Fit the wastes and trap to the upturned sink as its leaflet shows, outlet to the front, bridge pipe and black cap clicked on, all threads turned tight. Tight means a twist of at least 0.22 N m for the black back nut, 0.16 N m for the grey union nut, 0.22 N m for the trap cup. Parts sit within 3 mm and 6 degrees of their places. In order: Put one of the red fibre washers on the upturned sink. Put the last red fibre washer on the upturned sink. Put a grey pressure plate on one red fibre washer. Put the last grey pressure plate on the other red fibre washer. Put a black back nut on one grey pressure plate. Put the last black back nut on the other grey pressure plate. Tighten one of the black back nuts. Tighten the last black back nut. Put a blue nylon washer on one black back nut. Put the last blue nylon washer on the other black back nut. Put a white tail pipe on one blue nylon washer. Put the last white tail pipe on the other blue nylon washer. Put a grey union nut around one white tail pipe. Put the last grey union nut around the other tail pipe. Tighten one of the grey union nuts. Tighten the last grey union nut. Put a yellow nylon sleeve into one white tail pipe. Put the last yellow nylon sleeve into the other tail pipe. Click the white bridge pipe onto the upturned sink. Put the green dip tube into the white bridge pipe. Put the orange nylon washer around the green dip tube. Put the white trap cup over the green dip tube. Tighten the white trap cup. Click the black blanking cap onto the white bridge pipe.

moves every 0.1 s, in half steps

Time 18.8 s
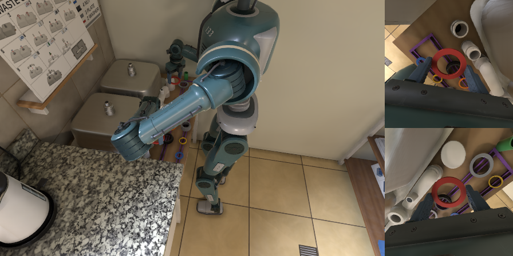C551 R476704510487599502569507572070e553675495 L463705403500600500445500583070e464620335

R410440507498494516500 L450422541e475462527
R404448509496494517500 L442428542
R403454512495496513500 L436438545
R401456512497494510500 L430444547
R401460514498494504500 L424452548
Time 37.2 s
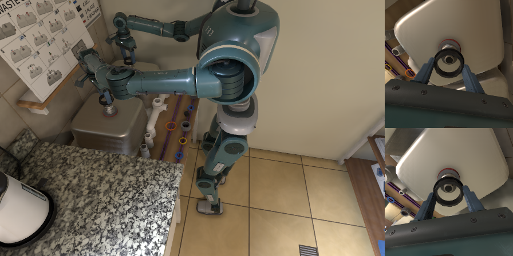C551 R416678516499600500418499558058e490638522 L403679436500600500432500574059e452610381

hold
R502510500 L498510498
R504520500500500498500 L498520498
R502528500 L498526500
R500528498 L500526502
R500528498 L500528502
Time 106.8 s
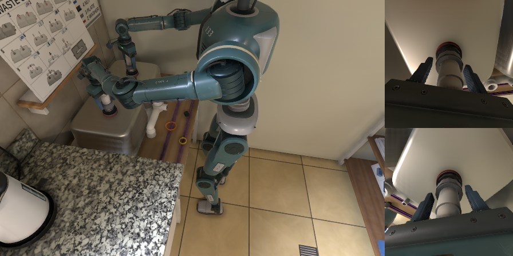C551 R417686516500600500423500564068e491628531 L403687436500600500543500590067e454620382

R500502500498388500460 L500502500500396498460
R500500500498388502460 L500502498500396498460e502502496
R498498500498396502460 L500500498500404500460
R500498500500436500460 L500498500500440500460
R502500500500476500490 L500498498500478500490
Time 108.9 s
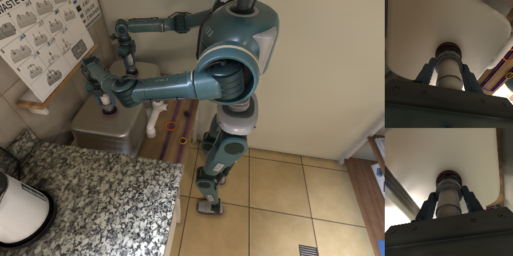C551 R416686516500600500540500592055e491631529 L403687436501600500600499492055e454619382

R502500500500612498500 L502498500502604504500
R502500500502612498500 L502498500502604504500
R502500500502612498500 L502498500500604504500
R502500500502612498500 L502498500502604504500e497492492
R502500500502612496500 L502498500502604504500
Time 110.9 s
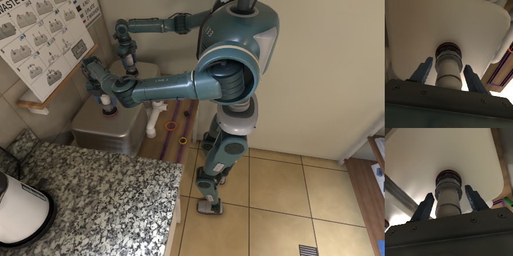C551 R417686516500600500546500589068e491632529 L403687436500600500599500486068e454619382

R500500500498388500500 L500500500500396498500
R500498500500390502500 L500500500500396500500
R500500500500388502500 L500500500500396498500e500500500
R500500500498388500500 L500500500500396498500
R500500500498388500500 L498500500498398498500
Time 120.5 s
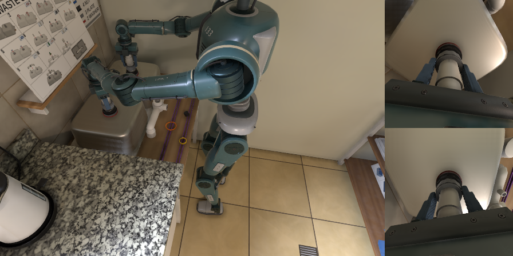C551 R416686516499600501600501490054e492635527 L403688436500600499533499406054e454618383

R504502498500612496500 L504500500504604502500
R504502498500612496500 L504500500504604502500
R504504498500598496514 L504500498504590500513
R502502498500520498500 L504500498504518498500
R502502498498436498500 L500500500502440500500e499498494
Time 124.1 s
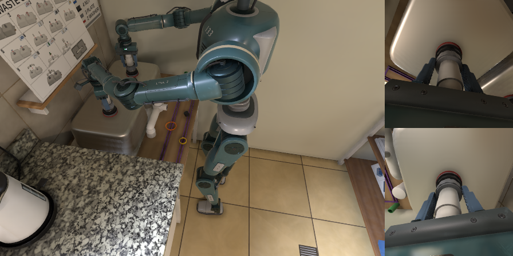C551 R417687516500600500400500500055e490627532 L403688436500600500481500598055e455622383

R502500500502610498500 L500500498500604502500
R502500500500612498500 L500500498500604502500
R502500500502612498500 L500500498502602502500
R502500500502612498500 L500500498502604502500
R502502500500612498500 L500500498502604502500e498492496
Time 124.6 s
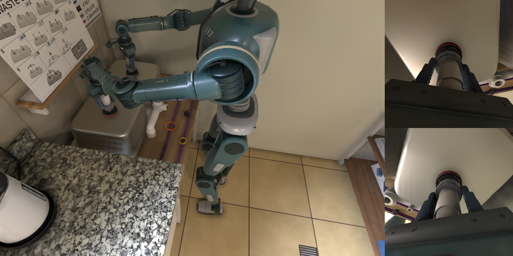C551 R416687516499600500450500587055e491629531 L403688436500600500570500571055e454621382

R502502500500612498500 L500500498502604502500
R504502500500612496500 L500500500502604502500
R504502500500610496500e499506494 L500500500500604502500
R504502500500612498500 L502500500500604502500
R504502498502612498500 L502500500500602502500
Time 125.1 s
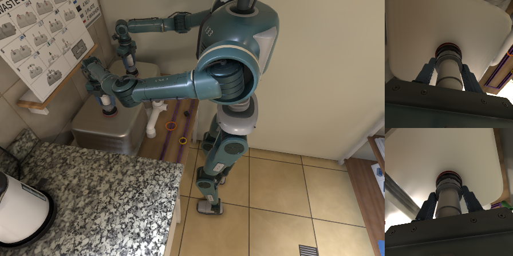C551 R416687516499600500550500587055e491632529 L403688436500600500598500482055e454619383

R504502498502612496500 L502500500500602502500
R504502498500610496500 L502500500502604504500e495494494
R504502498502612496500 L502500500502606504500
R504502498502612496500 L502500500502606504500
R504502498502612496500e497508488 L502500500502604502500
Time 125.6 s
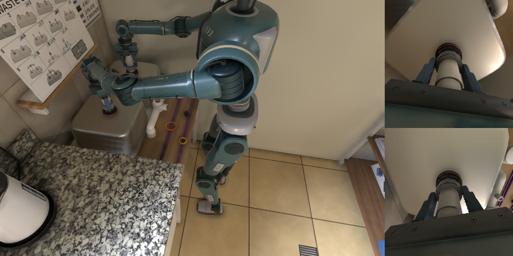C551 R416687516499600500600501500055e492636527 L403688436500600499541499409055e454618383

R504502498500612496500 L502500500504604502500
R504502498500610496500 L502500500504604502500
R504502498499596494513 L502500498504590502513
R502502498498520496500 L502500498504518500500e497496490
R502502498498438496500 L502500498502442498500
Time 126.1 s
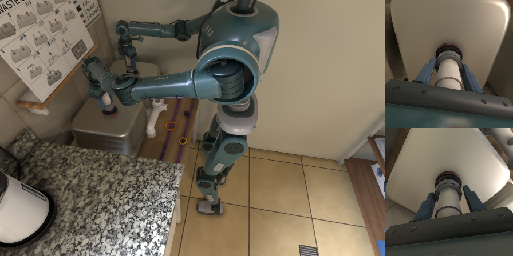C551 R417687516499600500573501432065e492638524 L403688436499600499473499404055e454618383

R500498500498396498500 L502500498502404498500
R500498498498388500500e498480516 L502500500502394500500
R498498500498388502500 L500500502502396500500
R500498502498388502500 L500500502500396498500e502500500
R500500500498388500500 L500500502500396498500
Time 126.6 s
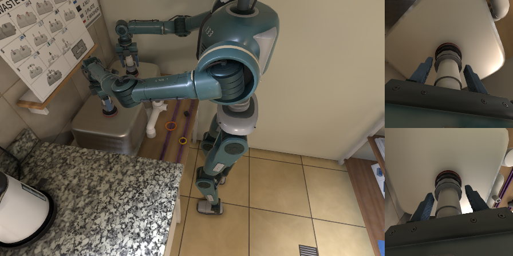C551 R417687516500600500597500526068e491634527 L403688436500600500562500421068e454619382

R500500500500390500500 L500500502500398498500
R498500500498390502500 L502502500500398498500
R500498500498388502500 L500500500500396498500e500500500
R500500500498388500500 L500500500498396498500
R500500500500388500460 L500500500498398498460
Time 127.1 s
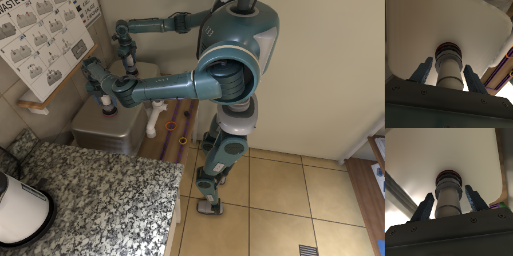C551 R417687516500600500527500596068e491631529 L403688436500600500600500506068e454619382

R500500500500390502460 L500502500500398498460
R500498500498404502460e499486510 L500500498500410500460
R498500500500476500460 L500500500500478500460
R498500498500554500490 L500500500500550500490
R500500498500592500490 L500500500500584502490e496490500
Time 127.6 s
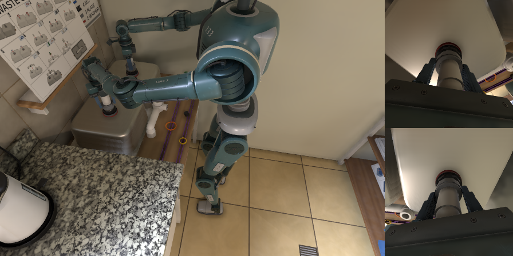C551 R417687516500600500486500599054e491630530 L403688436500600500591500542054e454620382

R500500498500600498490 L500500500500592502490
R498500500500600498500 L502500500500592502500
R498500500500600498500 L502500500500592502500
R500500500502602500500 L502500500500592502500
R500500500502604500500 L502500500500592502500
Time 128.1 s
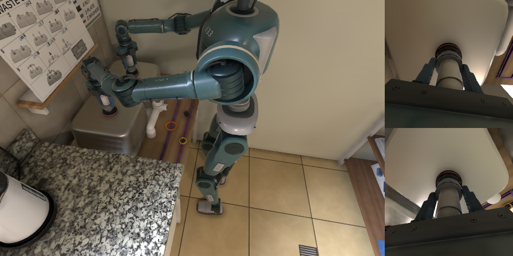C551 R417687516500600500568500573056e491633528 L403688436501600500592500460054e454619383

R502500500500606498500e501508494 L502500500500594502500e498494496
R500500500500604498500 L502500500502598502500
R500500502502606498500 L504500500502600502500
R502500502502596500500 L504500500500590502500
R502500500502564500500 L504500500500560502500
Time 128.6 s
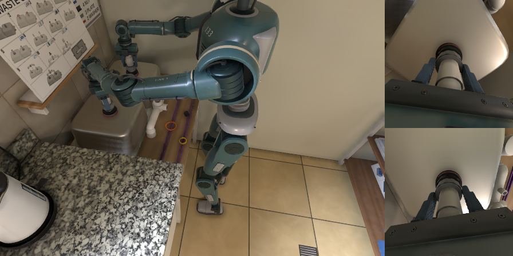C551 R416687516499600500600500490056e491636526 L403688436500600500533500406056e454618383

R502500500502528498500 L502500498500526500500
L500500498500508500490
L500500498500504500490
L500500498500504500490
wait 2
R504500500500506498514 L500500498500504500514
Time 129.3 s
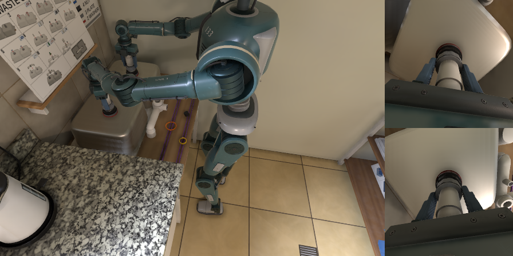C551 R416687516499600500598501481054e491636526 L403688436500600500524500403054e454619383

hold
R502500500
hold
R498490500 L500490500
R500470500 L500470500
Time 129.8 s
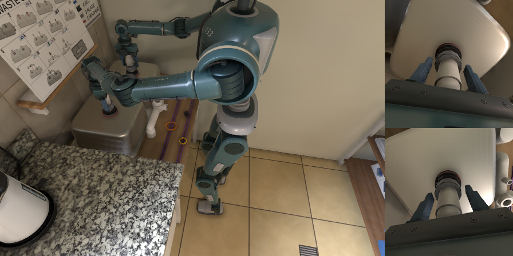C551 R417685516500600500598500479068e491636526 L403686436500600500522500402068e454618382

R498448500503504506500 L510460501500498500500e494474479
R496432500509512511500 L528462499500494500500
R497422494514518517500e508486521 L552480495500488500500
R498416482514522521500e506486520 L578502494500482500500
R509430467512524521500 L598522492500478498500
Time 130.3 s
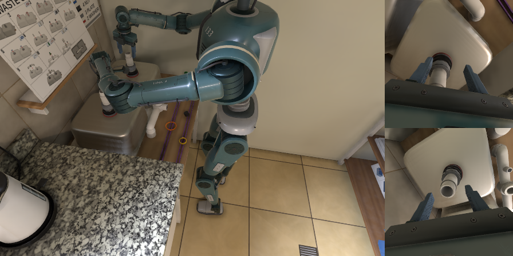C551 R416666513487599510592516466068e493633530 L417682435499600500532500405068e452615372

R521454452510524519500 L602532490500478498500
R536492440506522516500 L601538488500478498500
R552530441501524514500 L599542486500476498500
R564556452499524514500 L599544484500476498484
R567568465497524512500 L597546482500476500500e515528470
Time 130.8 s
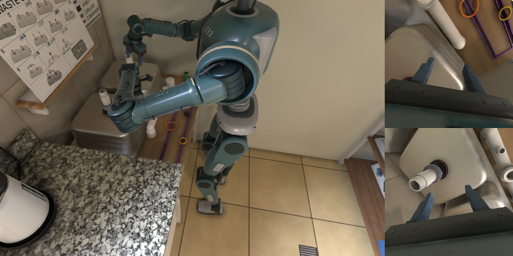C551 R429670499474595517579531447068e500642530 L444692431499600501552501415058e456623360

R572574477495524509500 L597548480500476500500
R575576487492524505500 L592550477500476498500
R576576494488522501484e576534517 L592552475500474498500
R577574502488522497500e583538508 L590554475498474498500
R579572508487522495500e591548489 L590554473500476498500
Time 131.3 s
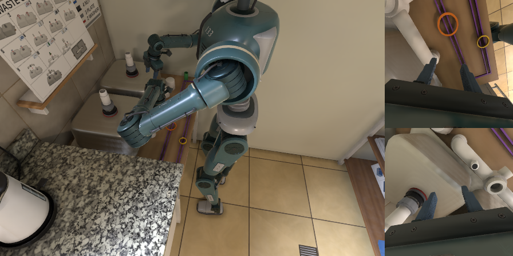C551 R450690497476596514564527428052e520654533 L469707425500600500570500429052e461633353

R582572512487520491500e599548480 L587554469500476500500
R584568518487520487500e595534483 L585554469500474500500
R585568524486520485500e591522489 L584554472500474498500
R585564530486520483500e585518484 L572546475500478498500
R586560534488520479500e581520468 L552532481500484500500
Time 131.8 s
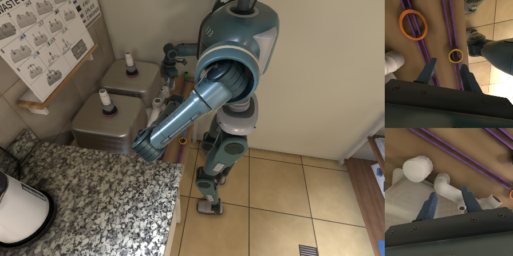C551 R473709503490599504551509415052e546663529 L490720418500600500584500446052e471645348

R586556540489520475500e572522453 L533518491500492500500
R589552545491518471500e559514462 L514508497
R588546552493516469500
R582538556497516468500
R572528561499516468500
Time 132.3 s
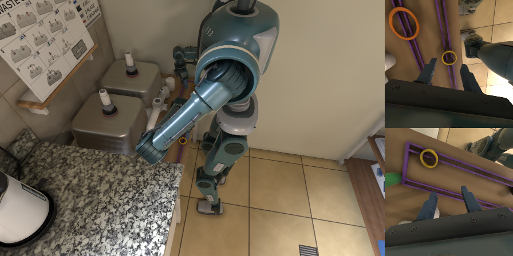C551 R495721517518598497536490407052e561664523 L493722417500600500585500448052e474647347

R564516562501514468500
R550504555501510472500
R533496545502506478500
R517494528501504486500
hold
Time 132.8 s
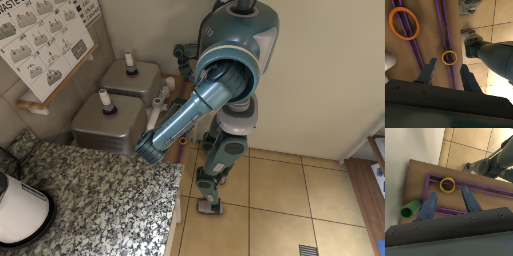C551 R505722529537593495527484405052e560662527 L493722417500600500585500448052e474647347

R500498502 L500500500500498500500
hold
hold
R502502500501500506500
R504502500501500512500 L500502500
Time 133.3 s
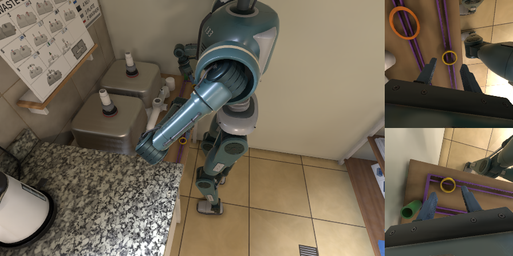C551 R505722529534594495527486405052e561662527 L493722417500600500586500448052e474647347

R506502501502500520500 L502512498
R506506503502500524500 L502524498
R510524501502500518500e540490496 L502536498
R510540499501500510500e521496494 L502542500
R510542499 L502536500
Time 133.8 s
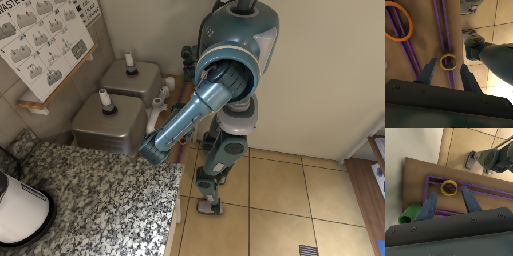C551 R507727529520598497529491405052e570660526 L493729416500600500586500448052e475650348

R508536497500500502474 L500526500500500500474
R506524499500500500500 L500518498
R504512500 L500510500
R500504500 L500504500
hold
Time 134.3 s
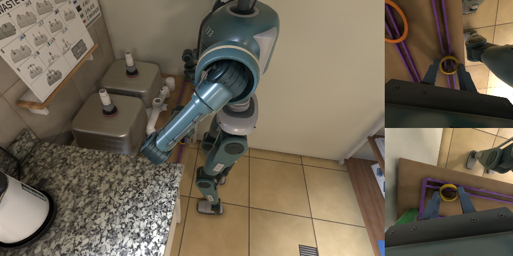C551 R508732529520598497529491405038e571660524 L493733416500600500586500448038e477651349

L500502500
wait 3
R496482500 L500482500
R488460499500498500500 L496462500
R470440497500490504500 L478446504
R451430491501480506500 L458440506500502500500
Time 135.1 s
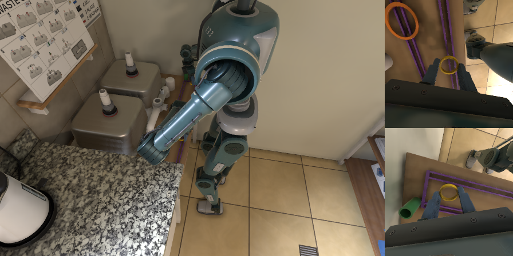C551 R504722528518598498534492406038e570660526 L490725417500600501586501448039e475648347

R432426485501474510500e458496526 L439434512
R422428482503470514500e452496525 L427430515
R420432482506470520500e452498521 L423428516
R420434482506470521500 L423428516
R422436484506470521500 L423428516
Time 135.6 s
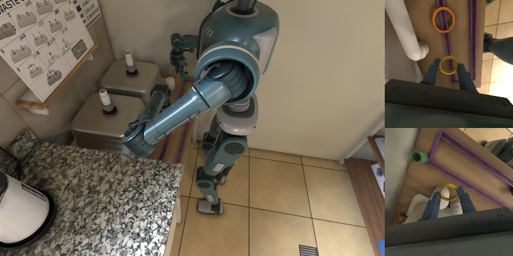C551 R483703523502600506559504419038e557659532 L471705421500600501585500448038e466637347

R422438486506470521500 L423428518500502500500
R422440486508470521500 L425430517
R422440486508470519500 L425430517
R422438486510468519500 L423430518e474452521
R420438488510466517500 L422430520
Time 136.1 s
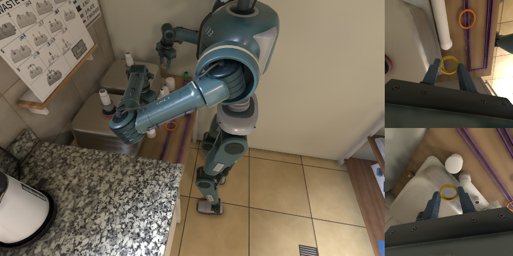C551 R462686519481597512577522441038e542658535 L450686426500600501585500447038e459625351

R416438488509466513500 L422430520
R414438486509466509500 L421432518498502502500
R412438489509464505500 L418434520
R414440488506464499500 L416438520
R417446490503464492500e404448503 L412446521
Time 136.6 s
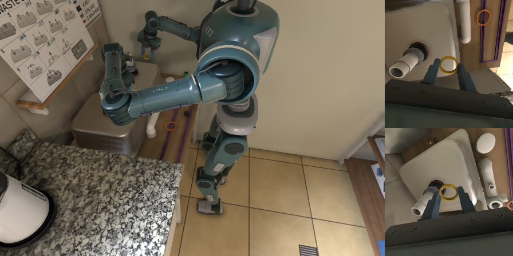C551 R439670516474596512591529471038e520652534 L428668431500600500585500447038e453614359

R421454492501466486500e406434507 L408454521
R427466495498470480500e414430503 L407472519
R433474495494470479500e419434490 L409488519
R441484498492474477500e428436483 L427504513
R448494499492478477500e437442476 L449510509
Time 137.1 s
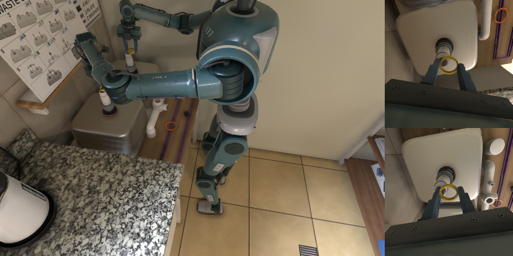C551 R421662515492600503600508497038e496634533 L406663435500600500585500447038e451609375

R462500502494484482500 L474510503
R476504500495488488500
R490504501497494494500 L500502500
hold
hold
hold
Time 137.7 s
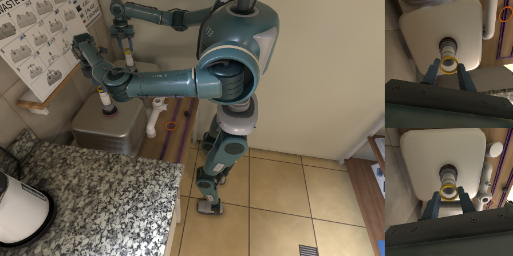C551 R417663515500600500600500504038e488628528 L404664436499600500585500447038e451609377

R500500500492500501500 L498512500
R500500498484500504500 L494522501
R500500500479502508500 L494530501
R500500500475502511500 L498532500502502500500
R500504500479500508500 L500530500
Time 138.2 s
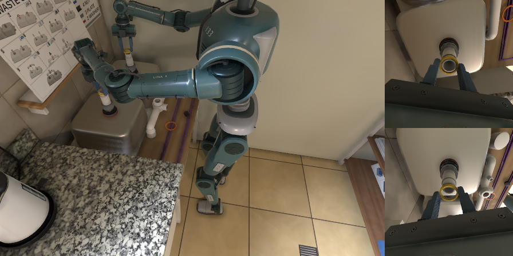C551 R417663515495599486600506503038e491630531 L403669436500600500584500446038e452612379

R500512500486500505500 L500522498500500500500
R500522498 L500512500
R500530498498500500500
R498530500
R498524500
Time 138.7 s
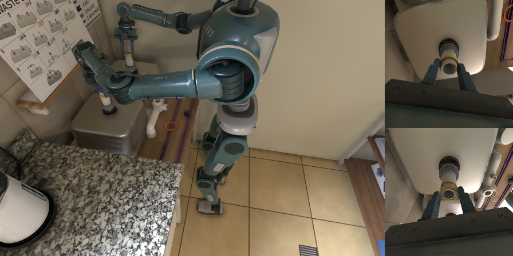C551 R417669515493598479600508503038e494633531 L403672436500600500584500446038e452613379

R500514500
R500504500
hold
hold
hold
R498502500500500500515 L500506500500500500515
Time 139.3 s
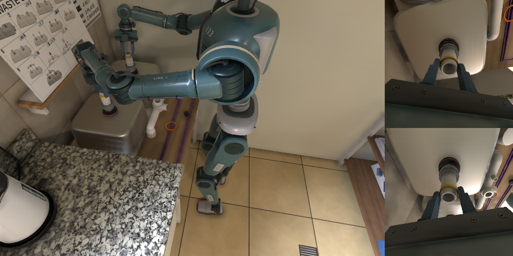C551 R417670515493598479600508503039e494634531 L403672436500600500584500446038e452613379

hold
R500500500
hold
R500496500 L500496500
R500482502500498502500 L500478500
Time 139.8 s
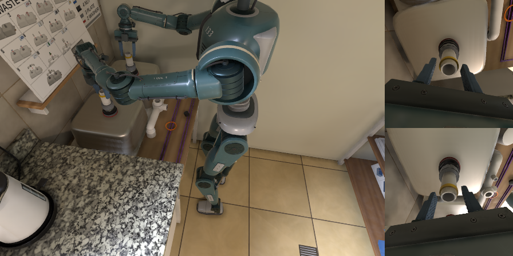C551 R417670515493598479600508503053e494634531 L403672436500600500584500446053e452613379

R502466502502494504500 L502458496500498500500
R511468489505484508500 L512446481500488500500
R519482468505474510500 L524444459500478500500e494474438
R524504453509468511500 L540454436500470500500
R527520449511466513500 L552468418500464498500
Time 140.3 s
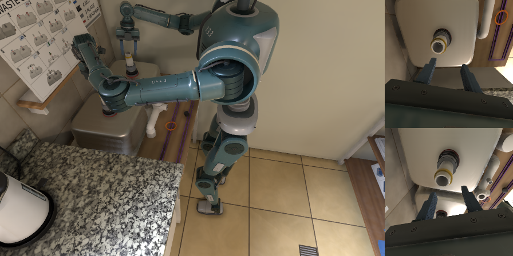C551 R421666508488598483596516525053e497635533 L409659425499600500592501462053e451608366

R529534451511466511500 L559482410500462498500
R532542455513466511515 L561488408500462498500
R532550461515466509500e527520507 L563494409500462498500
R535556464517466508500 L565496409500460498500
R537560468517466506500 L565500409500462498500
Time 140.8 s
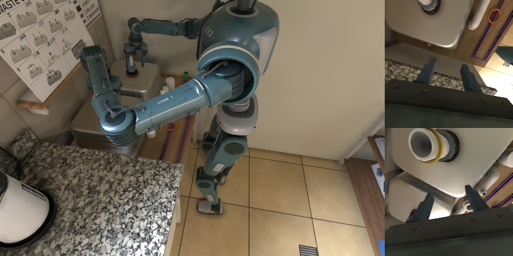C551 R430679497483598493581518556068e504641534 L426656401499600501600502497053e460609337

R540562474517466506500 L563502409500462496500
R542564480519468504500 L566504411498462496500e562490415
R540564482519470504500 L568506413498462498500
R533552487514476503500 L568508413500462498500
R525536491508484501500 L568510413500462498500
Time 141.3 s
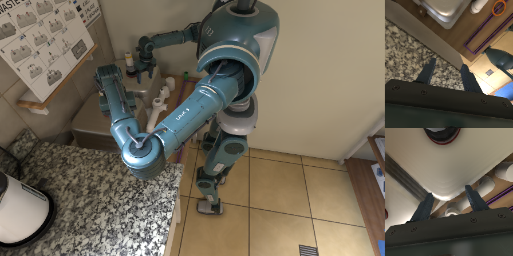C551 R440694492480598503562511577068e511646535 L444658377499600500595501532053e478607314

R514518497504492502500 L568510413500462498500
L568510415500462498500
R500500500 L570512417500462498500
L570514419500462498500
L569514421500464498500
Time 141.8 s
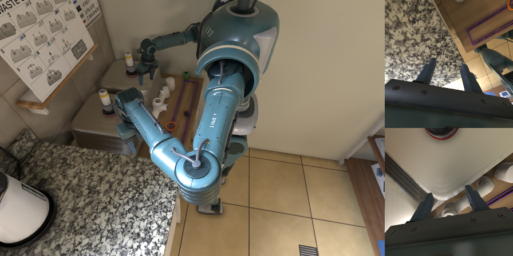C551 R441696491479598503561510579068e512647535 L463661355500600500577500564053e508600298

L565512425500466500500
L550510441500474500500
L536506458498482498500e562482498
L518504480498490498500
hold
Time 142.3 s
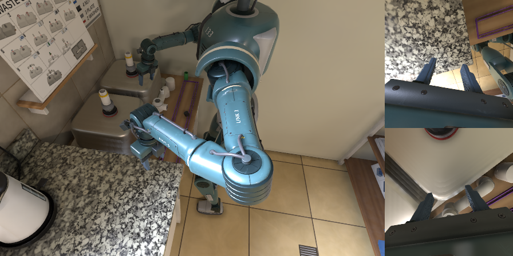C551 R441696491480598503561510579068e512648535 L474663343500600500564500577053e529592295

hold
hold
B499501504
B496505515
L500500498 B492511531
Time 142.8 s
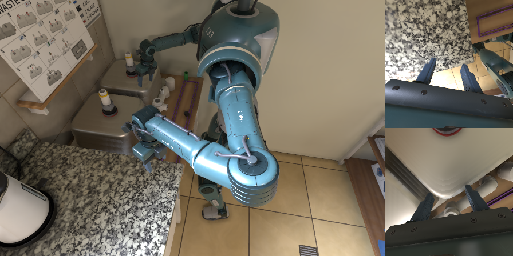C551 R440696487480598502558510581068e511647534 L477663340500600500562500578053e531592294

B488516546
B485519558
B483522566
B481523570
B481522568
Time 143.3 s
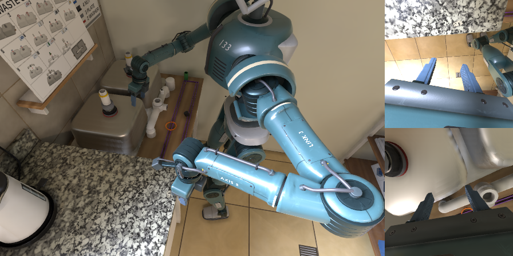C551 R437696448480598498538510592068e495647512 L507663313500600500542500591053e568592282

B483521564
B486518556
B489515545
B492510530
L500498502500500500500 B496505514
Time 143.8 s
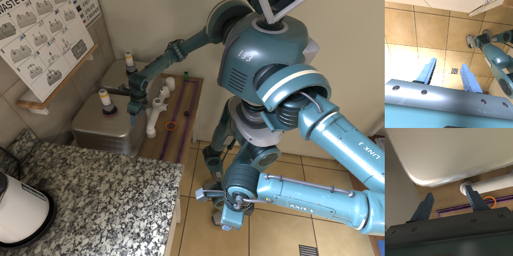C551 R441695419480598495522510597068e487647490 L532663298500600500526500596053e602592278

hold
hold
hold
hold
hold
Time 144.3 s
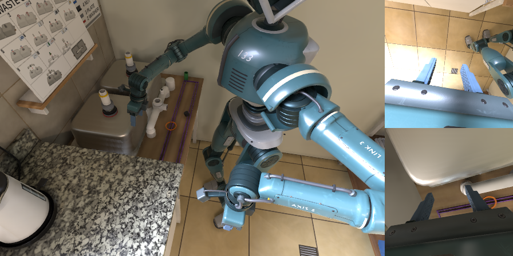C551 R440695420480598494522510597068e486647490 L532663299500600500526500596053e603592279

hold
R503500514500500498500
R509502533502500496500
R518504559503498492500
R524506578503496490500
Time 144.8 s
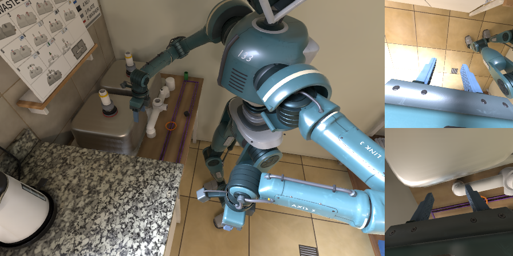C551 R443696429484599496522508597068e489646495 L532663299500600500526500596053e603592279

R527506592503498490500
R532508597505498487500
R534510597503496488500
R536514597503494490500
R538516595503494490500
